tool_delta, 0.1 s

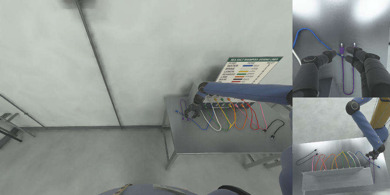R 443 820 589, 0 100 -1, -96 1 28, 26, tips 0 -25 177, 15 24 179, -15 23 178. Base. Camera 1746, 0 68 73, 100 1 0

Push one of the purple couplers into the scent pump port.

R499501509500500500501t500500500i500500500m500501500
